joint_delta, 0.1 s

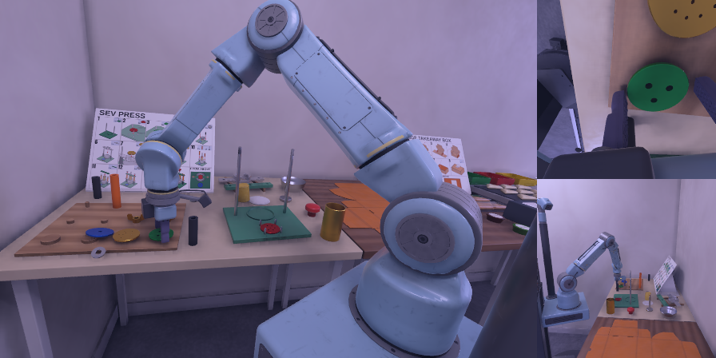R joints -11 45 28 107 -45 42 -36, 494 252 28, 0 0 -100, 100 -9 0, 63. Torso joints 450. Base. Camera -34 405 351, 72 -62 -30, -62 -77 10

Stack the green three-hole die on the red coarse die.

R499500499500501500504489 B500500500
